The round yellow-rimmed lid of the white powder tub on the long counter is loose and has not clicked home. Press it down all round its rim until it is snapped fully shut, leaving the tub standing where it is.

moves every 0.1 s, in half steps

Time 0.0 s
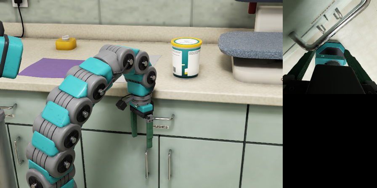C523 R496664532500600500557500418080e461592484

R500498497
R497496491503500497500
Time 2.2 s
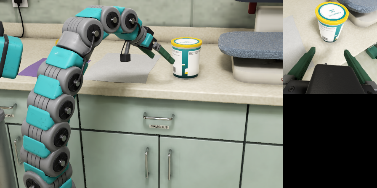C523 R516596554552566554572501430080e447583475

R530498546503496494500
R518500527
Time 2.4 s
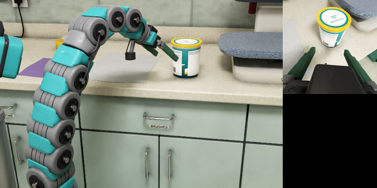C523 R519596559553564555572500431080e450583479

hold
hold
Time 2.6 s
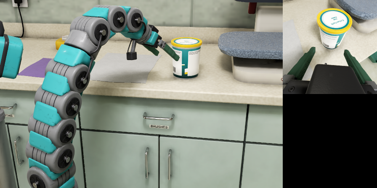C523 R519596560553564556572500431080e450583480

R501500499
hold
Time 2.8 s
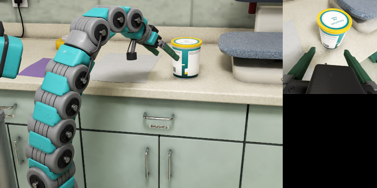C523 R519596560553564556572500431080e450583480

hold
hold
R501498496
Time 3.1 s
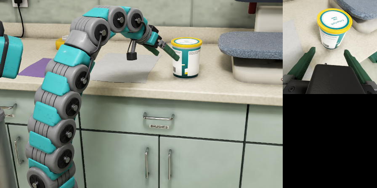C523 R519596560553564556572500431080e450583480

hold
hold
hold
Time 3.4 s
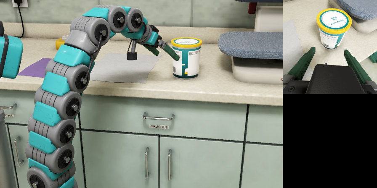C523 R519596559553564556572500431080e450583480

R501496499
R501482499e509484497
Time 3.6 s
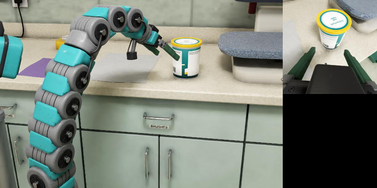C523 R519595559553564555572500431080e450583480

R501466499e507466496
R500454497e501456501
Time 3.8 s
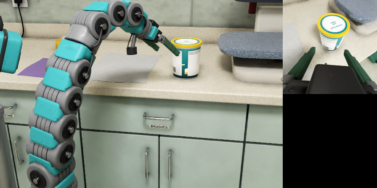C523 R519591559553564556573500431080e451580480

R501450496e503458506
R501456499e501460504
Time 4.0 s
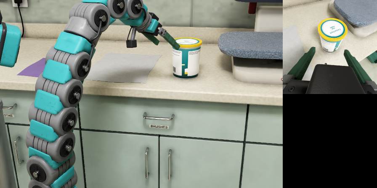C523 R519585559553564556573500431080e452575480

R501460499e500460500
R501456496e500460500
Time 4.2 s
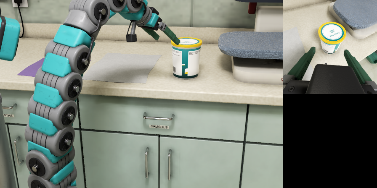C523 R519581559553564556572500431080e452571481

R500458497e500460500
R500462497e499460499
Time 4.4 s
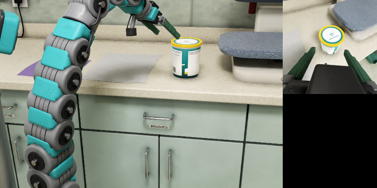C523 R519576560553564556572500431080e452566481

R500470497e497462494
Re499476493
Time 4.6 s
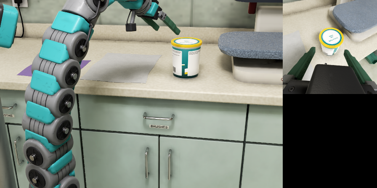C523 R519573559553564556572500431080e451562480

hold
hold
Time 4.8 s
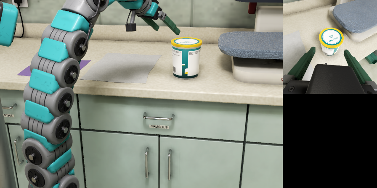C523 R519574559553564556572500431080e451561479

hold
hold
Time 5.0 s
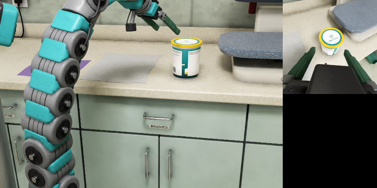C523 R519574559553564556572500431080e451561479

R518500513
R536502529
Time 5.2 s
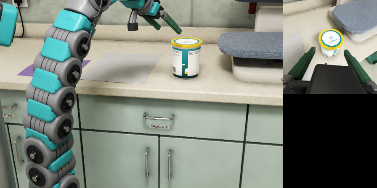C523 R522574562553564555573500431080e452561481

R549508542
R553510546
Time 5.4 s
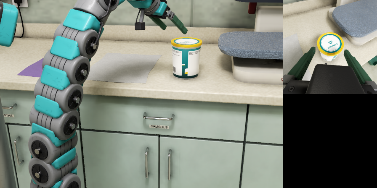C523 R527575567553565555573500431080e457562487

R554522547
R550530540
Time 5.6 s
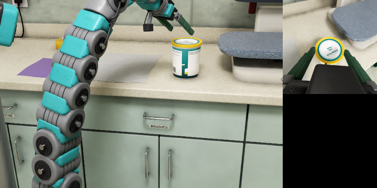C523 R532577571553565555573500431080e462564493

R535530527
R522526517
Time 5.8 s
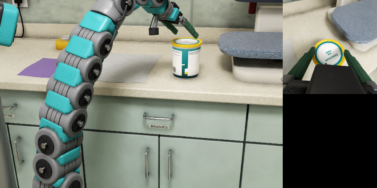C523 R537582575553565555572500431080e465565495

R510514507
hold
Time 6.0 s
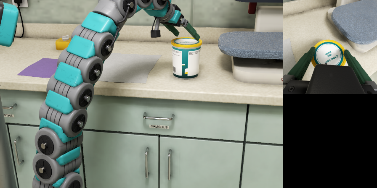C523 R538583576553564555572500431080e466566496

hold
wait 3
R499496496
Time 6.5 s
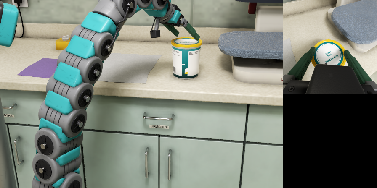C523 R537583576553564556572500431080e465566495

hold
hold
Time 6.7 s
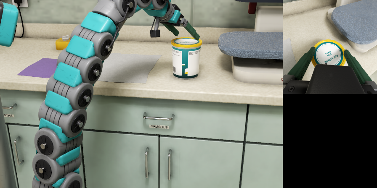C523 R537583576553564556572500431080e465566495

R499498499
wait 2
R500500497
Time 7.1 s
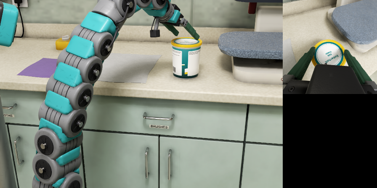C523 R537583576553564556572500431080e465566495

R501504499
R501508499
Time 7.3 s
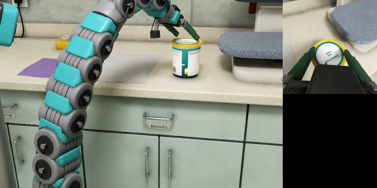C523 R537584576553564556572500431080e465566495

R500508500
R500508500
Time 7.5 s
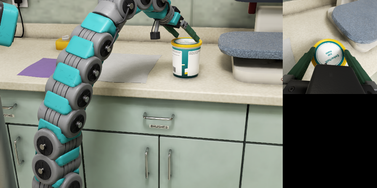C523 R537585576553564556572500431080e465566495

R501508499
R501506499
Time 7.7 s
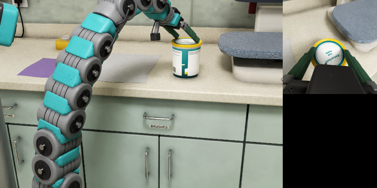C523 R538586576553564556572500431080e465566495

R501508499
R501512499
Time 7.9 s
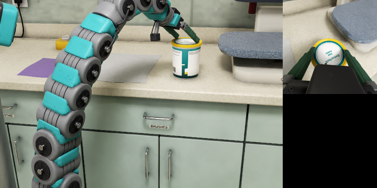C523 R537586576554563556572500431080e465566494

R503514500
R504518501
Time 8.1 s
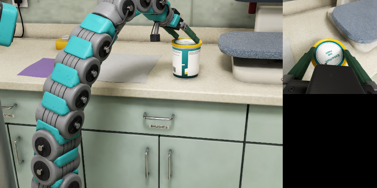C523 R538586577554563556572500431080e465566494

R504518501
R503522500
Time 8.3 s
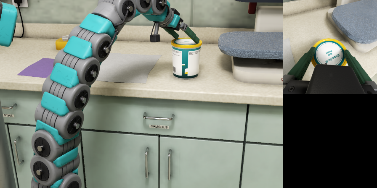C523 R537586576554562557572500431080e465566493

R504524501
R504502501499500501500
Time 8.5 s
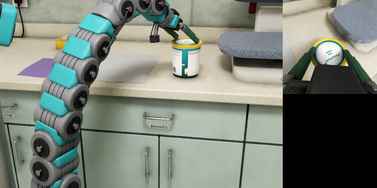C523 R537586576554562557572500431080e464566493

R504502501497500503500
hold
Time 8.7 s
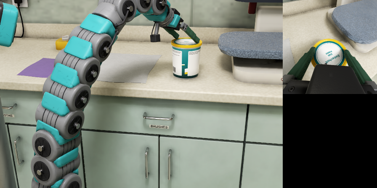C523 R538586577554562557572500431080e464566493

hold
hold
hold
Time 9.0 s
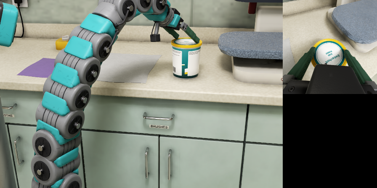C523 R538586577554563556572500431080e465566494

R499496496497498503460
R500488497497498503460
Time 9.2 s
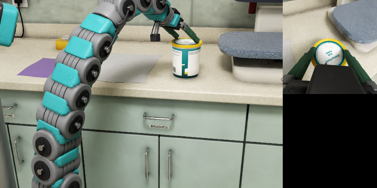C523 R537586576553564556573500432080e465566494

R511484509499500501460
R522488520
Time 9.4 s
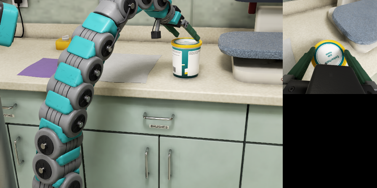C523 R538584577552565556573500432080e467566497

R528494526
R527498524501500499464
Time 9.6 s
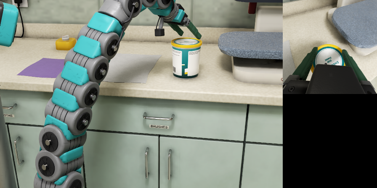C523 R541583580552565555573500432063e470567502

R518506516
R507512507
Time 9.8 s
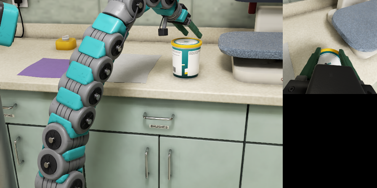C523 R544584583552565555573500432045e472568505

R503512500
R503512500
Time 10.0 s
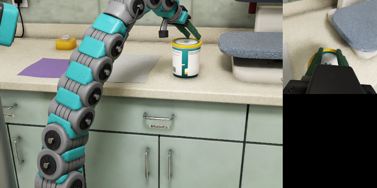C523 R544586584552564556573500432036e471569504

R501510499
hold
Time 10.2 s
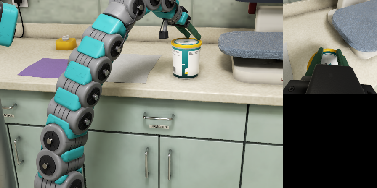C523 R544586583553564556573500432036e471568503

R500500497
R496490493
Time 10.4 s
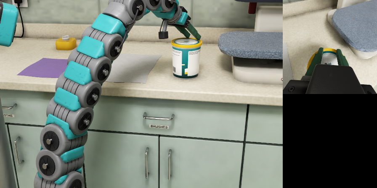C523 R544586583553564556573500432036e471568503

R482482479
R464480460
